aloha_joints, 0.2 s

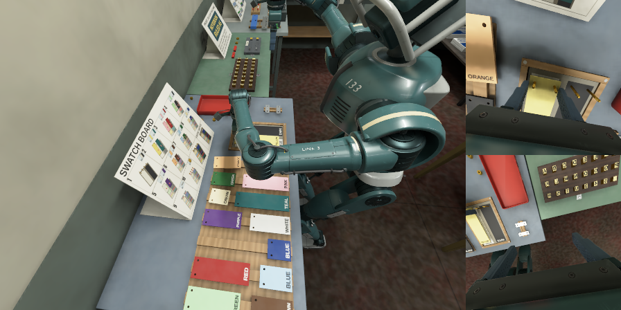R joints 124 80 -92 114 -71 116 -141, 333 -377 1088, 0 0 -100, -1 -100 0, 110. L joints 80 8 -91 84 -100 87 76, 443 -33 833, 0 0 -100, -1 -100 0, 57. Torso joints 344. Base. Camera 361 584 1515, 12 -60 -79, -99 -13 -5
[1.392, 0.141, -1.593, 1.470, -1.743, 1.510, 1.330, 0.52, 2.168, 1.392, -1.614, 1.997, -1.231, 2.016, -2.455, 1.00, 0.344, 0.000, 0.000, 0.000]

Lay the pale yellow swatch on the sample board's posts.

[1.384, 0.139, -1.598, 1.465, -1.749, 1.503, 1.328, 0.42, 2.168, 1.392, -1.614, 1.997, -1.231, 2.016, -2.455, 1.00, 0.344, 0.000, 0.000, 0.000]
